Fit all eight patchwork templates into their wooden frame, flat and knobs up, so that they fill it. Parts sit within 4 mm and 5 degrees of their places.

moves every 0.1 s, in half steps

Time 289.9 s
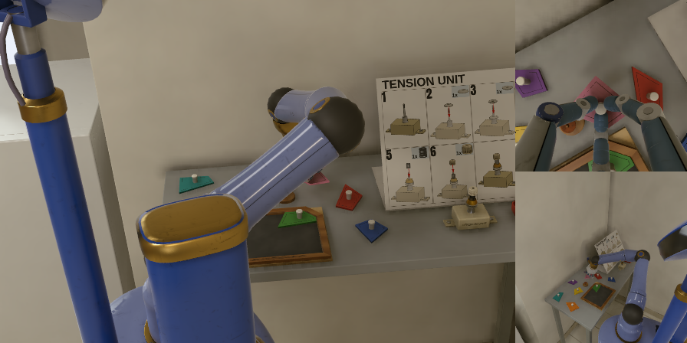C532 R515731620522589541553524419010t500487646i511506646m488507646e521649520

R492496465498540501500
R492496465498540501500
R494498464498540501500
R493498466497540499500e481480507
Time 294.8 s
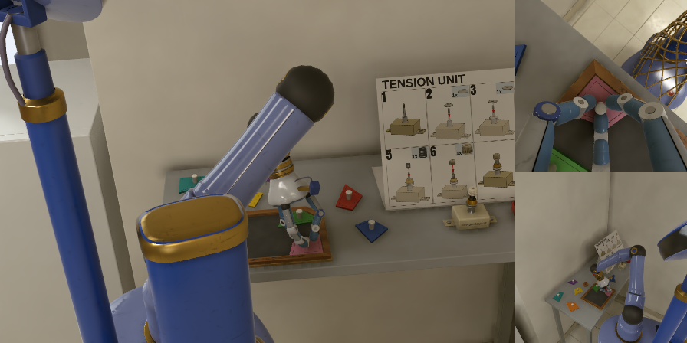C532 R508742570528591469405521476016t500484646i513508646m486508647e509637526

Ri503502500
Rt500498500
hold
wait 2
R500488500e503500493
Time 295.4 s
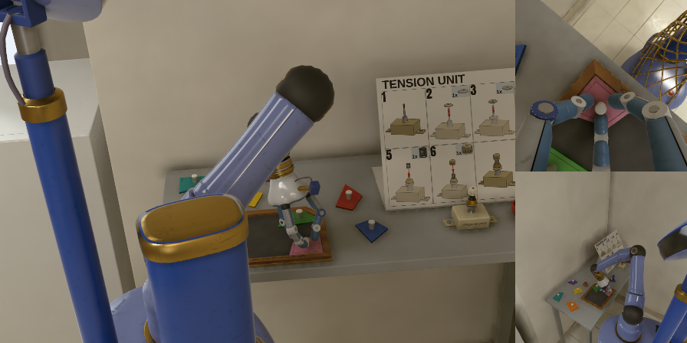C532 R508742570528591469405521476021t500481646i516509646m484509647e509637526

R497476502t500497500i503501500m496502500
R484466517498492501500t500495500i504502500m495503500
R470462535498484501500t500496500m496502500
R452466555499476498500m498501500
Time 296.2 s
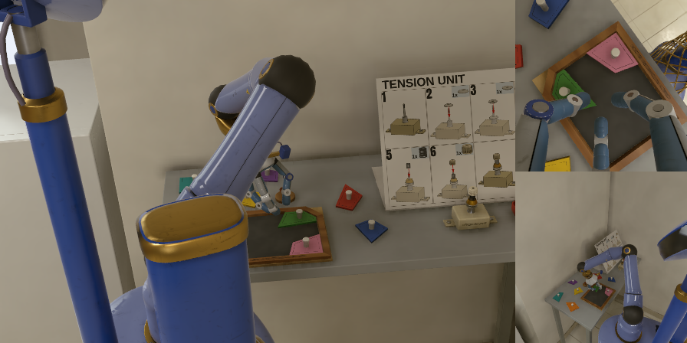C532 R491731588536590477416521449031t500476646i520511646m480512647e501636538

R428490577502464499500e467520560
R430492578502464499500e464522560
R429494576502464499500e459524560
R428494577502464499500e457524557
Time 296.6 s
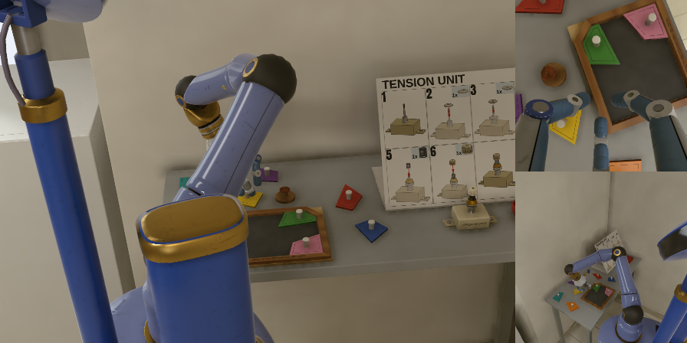C532 R476729605542590487432521430031t500476646i520511646m480512647e493641551

R428496577502464499500e455526556
R430500578502464499500e453528553
R430500578502464499500e450530549
R430504578502462499500e448530546
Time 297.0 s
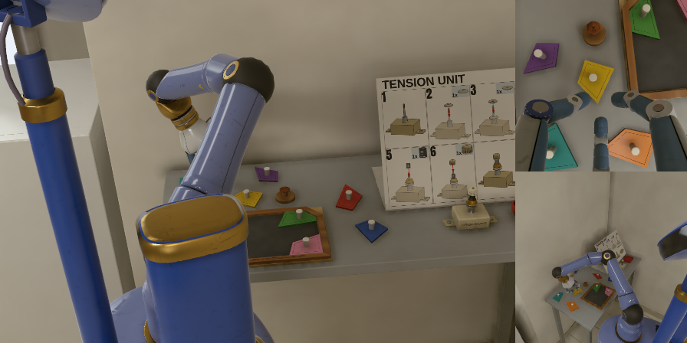C532 R461729621544590498452522415031t500476646i520511646m480512647e483647562

R428506577503462498500e447532544
R430512578503464498500
R435518573502466499500
R448524557503472501500
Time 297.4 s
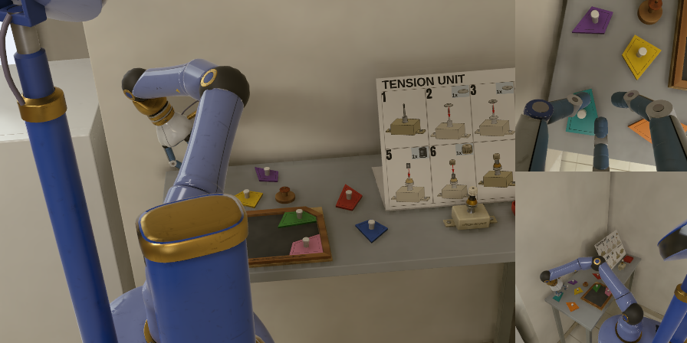C532 R447731637544589509476522406031t500476646i520511646m480512647e471655572

R466526537504482500500
R485518518504490500500
R497508507
hold
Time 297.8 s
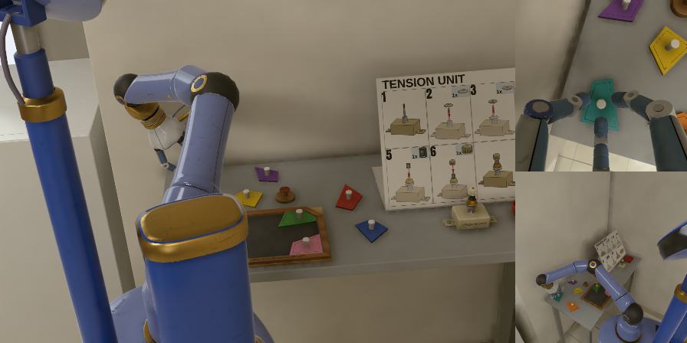C532 R442735642544589514484523404031t500476646i520511646m480512647e467658574

hold
R503516501
R503530501
R500538500
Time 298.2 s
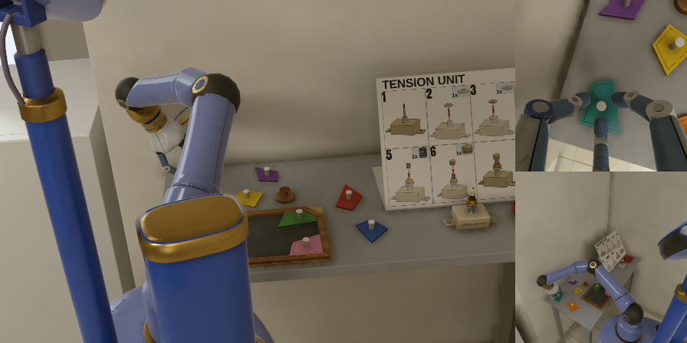C532 R442738642543589515484524404031t500476646i520511646m480512647e467660574

R500534500t500503500i498499500m502499500
R500524500t500503499i497498499m504498499
R500514500t500502500i499500500m502499500
R500506500t500502499i497499499m503498499
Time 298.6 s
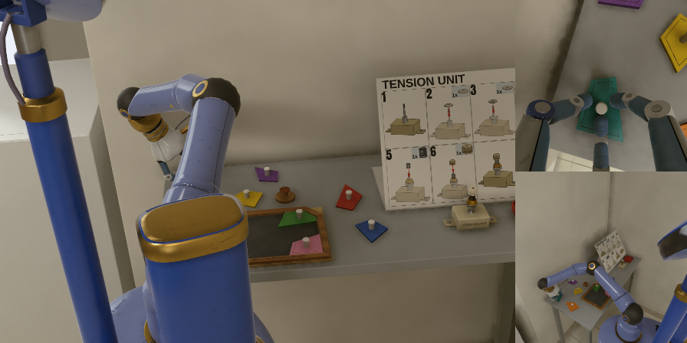C532 R442743642543589515484524404026t500479646i518510646m482510646e467662576

Rt500505498i494497497m506497497
Rt500501501i499499501m501499501
Rt500505501i499499501m502499501
Rt500502502i499499502
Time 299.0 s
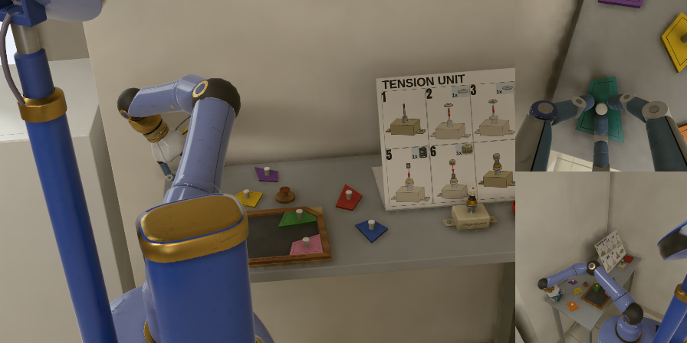C532 R442744642543589515484524404019t500482646i516509646m485509646e467662576

Rt500504500i497498500m504498500
Rt500504500i496498500
Rt500502499i498499499m501499499
Rt500504498i495497497m505497497
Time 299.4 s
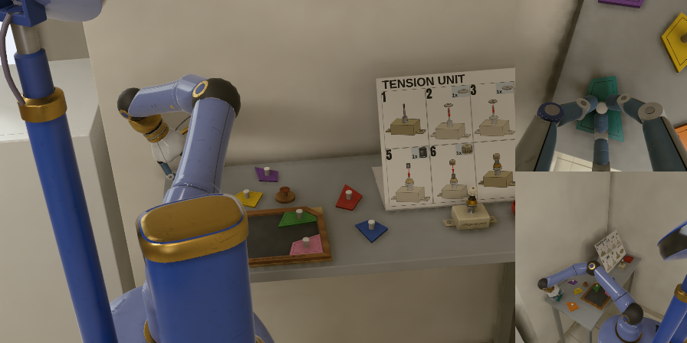C532 R442744642543589515484524404013t500486647i513507646m487507646e467662576

Rt500505497i494496496m506497496
Ri494497497m506497497
R500494500i495497498m505497498
R500486500
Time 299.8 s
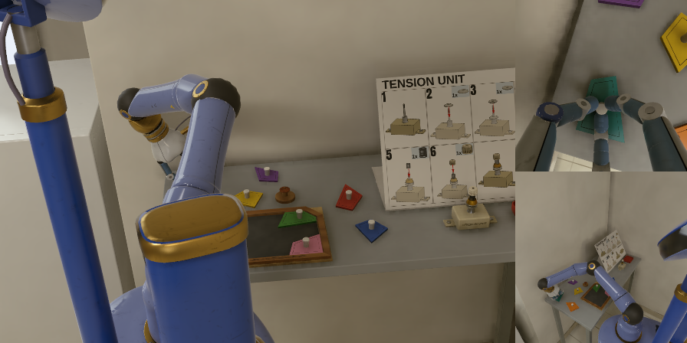C532 R442743642543589515484524404011t500488646i512507645m488507645e467662576

R499476498
R499470498
R500476500
hold
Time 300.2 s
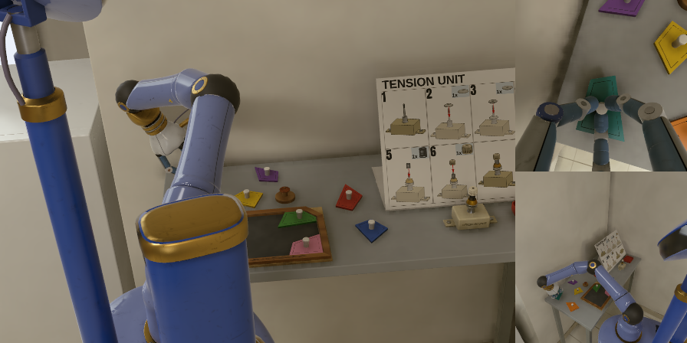C532 R442738642543589515484524404011t500488646i512507646m488507646e467659574

hold
hold
R506490491498490501500e519494493
R513480483498480501500
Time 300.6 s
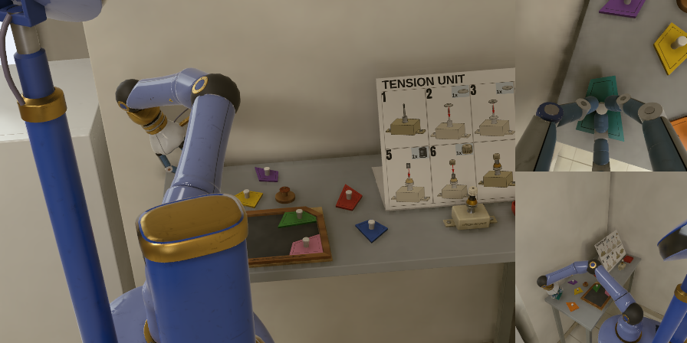C532 R442738642543589516487523404011t500488646i512507646m488507646e468659574

R521478473500470500500
R525482468500464500500
R527486467500462500500
R528490466498460501500
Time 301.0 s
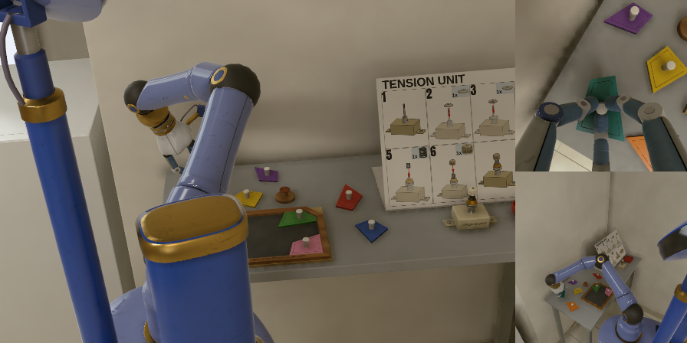C532 R447734636538589526510524403011t500488646i512507646m488507646e479651567

R527492467498460501500
R527492467498460501500e556478454
R527492467498460501500e555482452
R527494467498460501500e554484450
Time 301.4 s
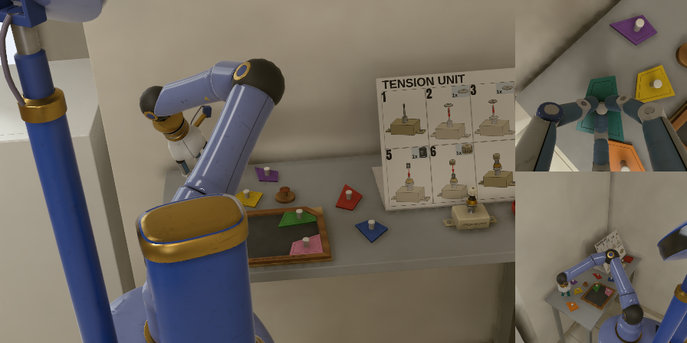C532 R452732630528589536538524411011t500488646i512507646m488507646e490646557

R528494469498460501500e552484447
R527496467498460501500e551488445
R527498467498460501500e550494444
R527498467498460501500e550498444
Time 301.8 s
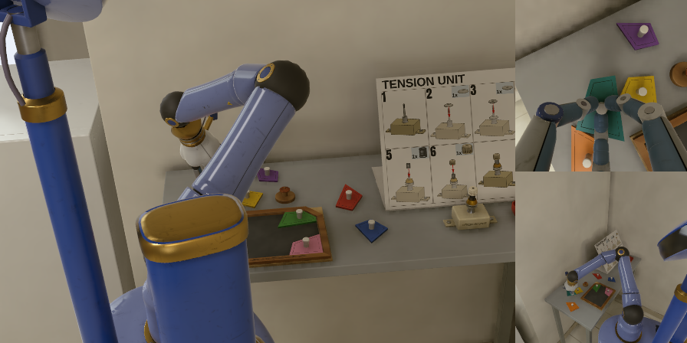C532 R458731623517589542562524425011t500488646i512507646m488507646e501643545

R528496469500460500500e549500442
R528496469500460500500e548504440
R528498469498460501500e548510440
R526498470498460501500e546516441
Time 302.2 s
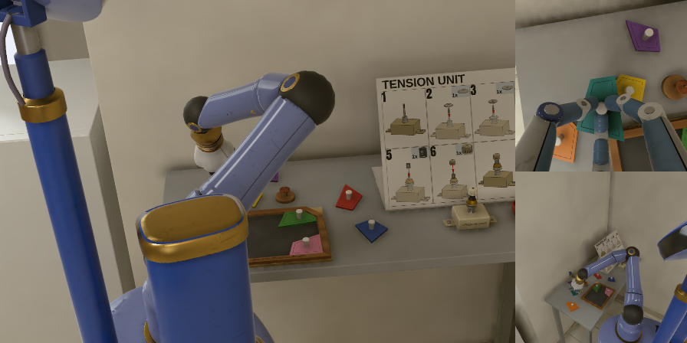C532 R462730618506589545579523443011t500488646i512507646m488507646e511643533

R526498470498460501500e544520442
R526498470498460501500e543526441
R526500470498460501500e543532443
R526500470500460500500
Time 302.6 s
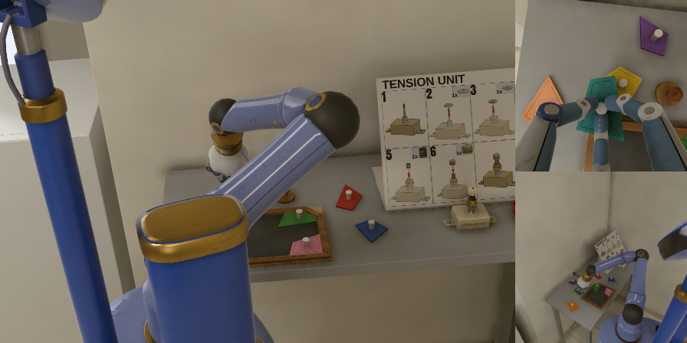C532 R468730611492589544593523471011t500488646i512507646m488507646e520648521

R526500470500460500500
R526500470500458500500
R527500472498458501500
R527500472498460501500
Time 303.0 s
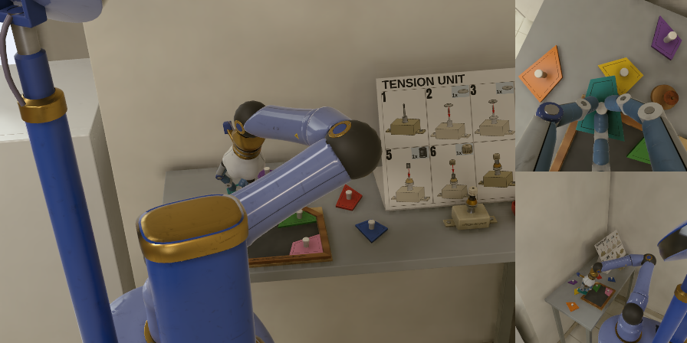C532 R474730604479589540597523500011t500488646i512507646m488507646e527657510

R524500471500460500500
R526500470500458500500
R527502472499458498500
R525502473499460498500
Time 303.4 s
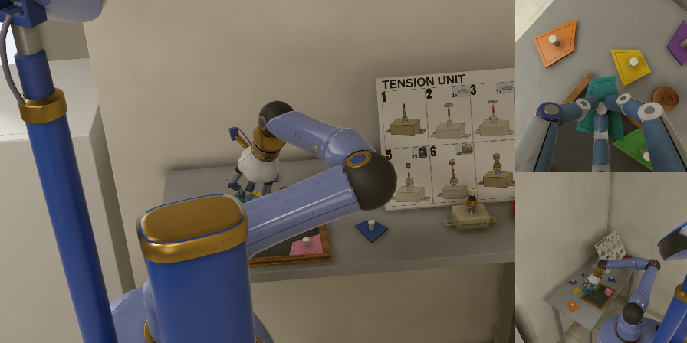C532 R479730598469589533593522528011t500488646i512507646m488507646e532667503

R525502473499460498500t500503499i494497497
R527502472500460500500
R527504472498460501500
R525504473497458499500
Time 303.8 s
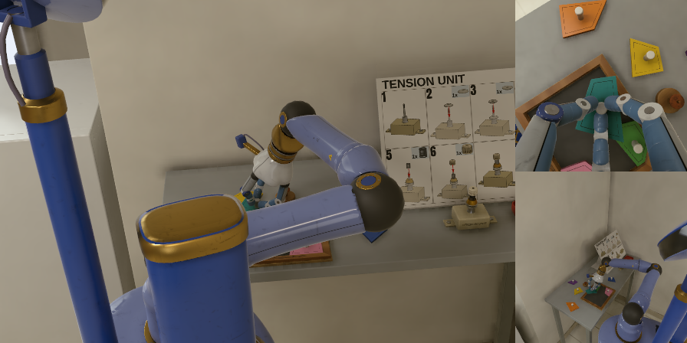C532 R484730591461589523582522553011t500487646i512507646m488507646e534675500

R525506473499458498500
R524508471499460498500e506532501
R524508471499460498500e504526502
R525510473499460498500e503524505
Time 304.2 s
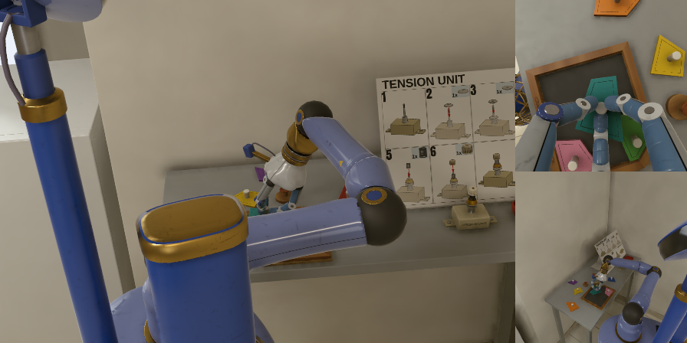C532 R489732585456589511563522575011t500487646i512507646m488507646e535681499

R521516477499466498500e502516503
R517522482499474498500
R510528489499484498500
R505530497
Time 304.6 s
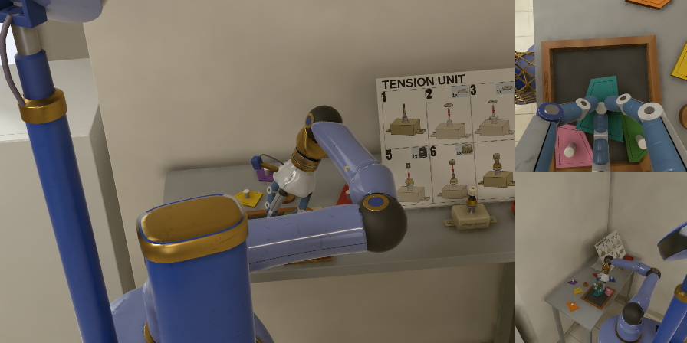C532 R493736580456590502547521586011t500487646i512507646m488507646e536685499

R500520500
hold
hold
R500500500
hold
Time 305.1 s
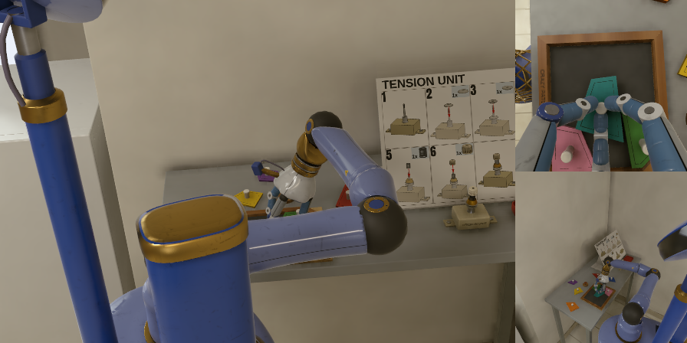C532 R493739580456590502547521586011t500487646i512507646m488507646e536686500

R501504502498496501500
R502508503497494502500
R502510503
R500510500
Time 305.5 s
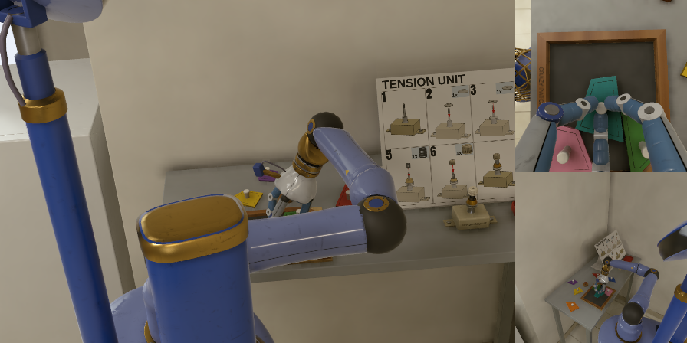C532 R493740581455589499544523587011t500487646i512507646m488507646e536687501

R500508500
R500506500
R501502502500494500500
R504500502500490500500
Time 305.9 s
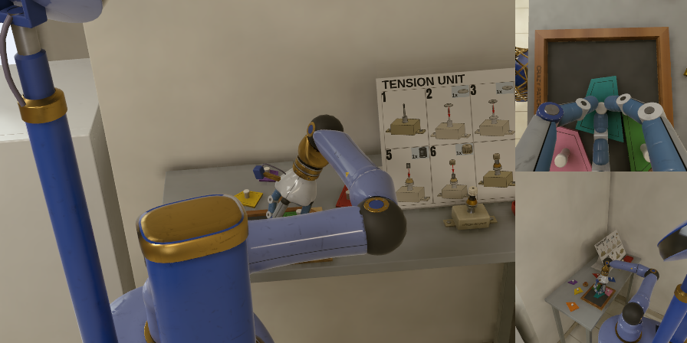C532 R493742581455589499543523587011t500487646i512507646m488507646e536687502

R502500503500492500500
R501502502i496498498m504498498
Rt500501499i499499499m501499499
R500500500t500499500i501500500m499500500
Rt500499500i501501500m499501500
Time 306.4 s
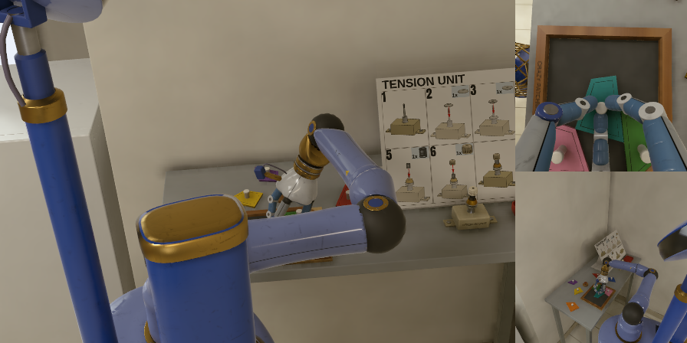C532 R494742581455589497540523589014t500486646i513507646m487507646e536688503

Rt500498500i501501500m498501500
Rt500497500i502501500m498502500
Ri502501500m498501500
Rt500497500
Rm499501500
Ri501501501m499501501
Ri501501501m499501501
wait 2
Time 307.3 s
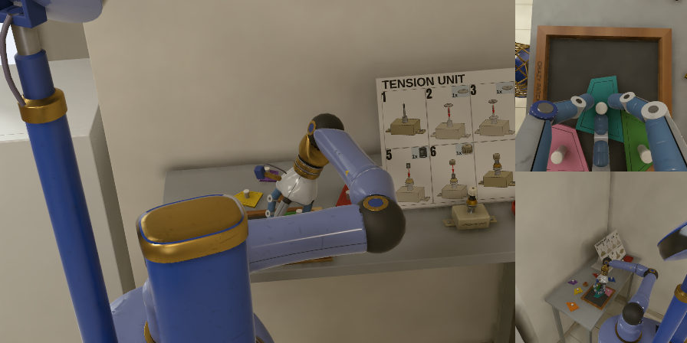C532 R494742581455589497540523589020t500481646i516509647m485509646e536688503

R500488500m499501501
R499476503t500497501i503502500m496503501
R493468516500508500500t500495501i504502500m495503500
R484468531500518500500t500496500i504502500
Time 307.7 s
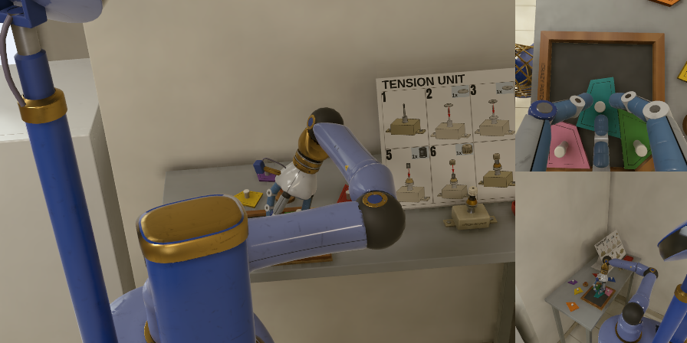C532 R493738582455589498542523588026t500479647i518510647m482511647e536685504

R477472547500528500500
R475478558501534502500
R474484561501536502500
R474488561501536502500e494488532
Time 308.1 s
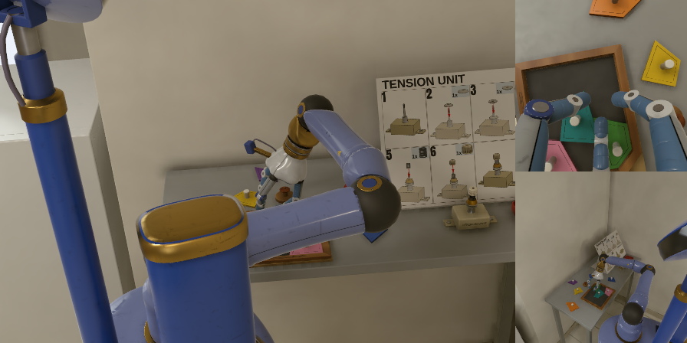C532 R489734592455589506557524579031t500477646i520512647m479512647e534681510

R472490562502536499500e494490532
R472492562502536499500e492488533
R472494562503536501500e489480532
R472498562503536501500e488478533
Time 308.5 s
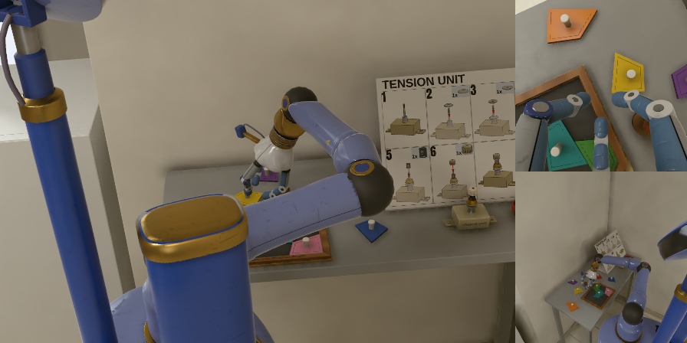C532 R483731607459589518577524559031t500477646i520512647m479512647e532678518

R472502562503536501500
R475506558502536499500
R480512548502530499500
R486516534502520499500
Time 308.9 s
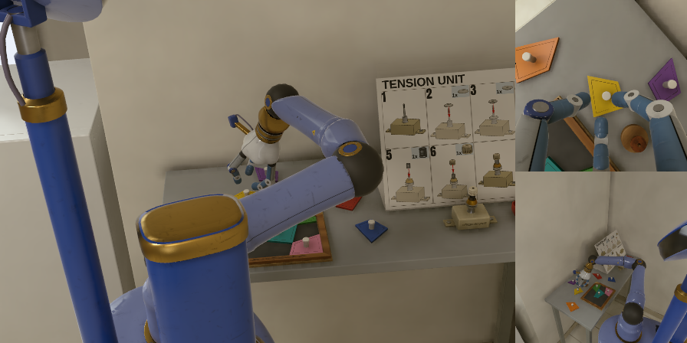C532 R478732618464589527588524541031t500477646i520512647m479512647e529673526

R493512519503510501500
hold
hold
hold
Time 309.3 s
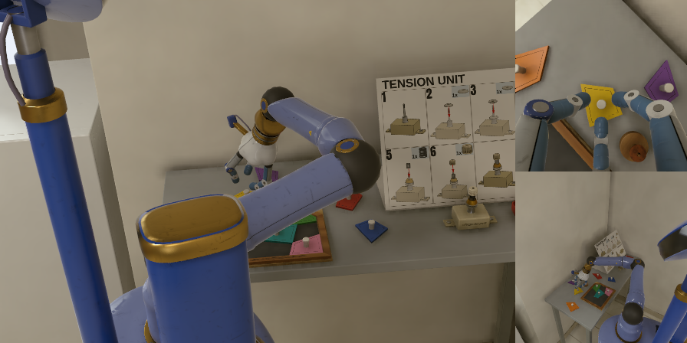C532 R476734621465589530591523535031t500477646i520512647m479512647e529673527

R500518500
R500534500
R500538500
R500532500t500502500i498499500m502498500
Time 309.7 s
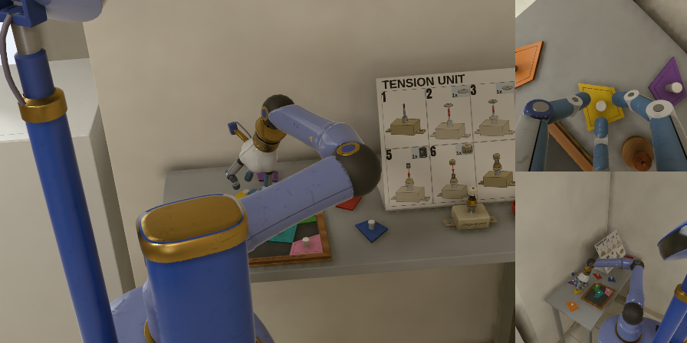C532 R476740621465589530591523535031t500477646i520512647m479512647e529676528

R500524500t500503499i496498498m504498498
R500516500t500501500i498499500m502499500
R500508500t500502500i497498499m503498499
Rt500504499i494497498m506497498
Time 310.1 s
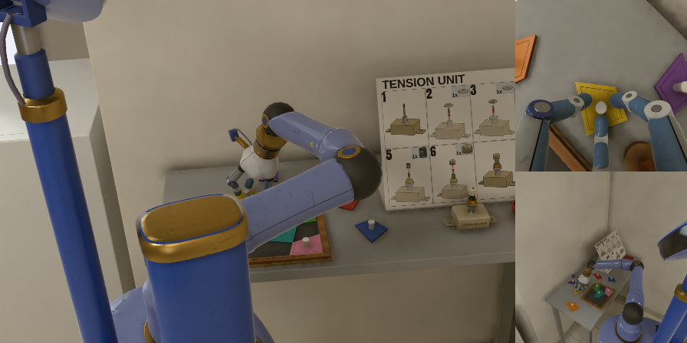C532 R477743621465589530591523535025t500479646i518510646m483510646e529678528

Ri495497498m504498499
Rt500504499i495497499m504498499
Rt500503499i497498499m503498499
Rt500501501i500500502m500500502
